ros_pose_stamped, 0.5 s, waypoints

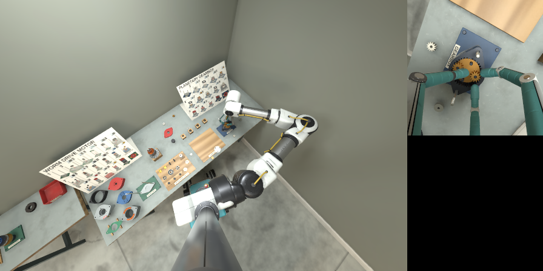R 470 -340 72, -3 0 -100, 96 29 -2, 24, tips 0 -19 200, 15 8 199, -16 9 199. Base. Camera 85 -28 1011, 34 -11 -93, -33 -94 0
pose: {position: {x: 0.4695, y: -0.3402, z: 0.0719}, orientation: {x: -0.594, y: -0.804, z: 0.006, w: 0.011}}
gripper: {position: 0.0237}
thumb: {thumb_x: 0.0000, thumb_y: -0.0190, thumb_z: 0.1995}
index: {index_x: 0.0152, index_y: 0.0082, index_z: 0.1989}
middle: {middle_x: -0.0162, middle_y: 0.0088, middle_z: 0.1986}
base: {forward: 0.0000, left: 0.0000, turn_left: 0.000}

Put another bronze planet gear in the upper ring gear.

pose: {position: {x: 0.4727, y: -0.3260, z: 0.0943}, orientation: {x: -0.594, y: -0.805, z: 0.006, w: 0.012}}
gripper: {position: 0.0296}
thumb: {thumb_x: 0.0000, thumb_y: -0.0193, thumb_z: 0.1996}
index: {index_x: 0.0183, index_y: 0.0103, index_z: 0.1997}
middle: {middle_x: -0.0200, middle_y: 0.0103, middle_z: 0.2001}
base: {forward: 0.0000, left: 0.0001, turn_left: 0.000}
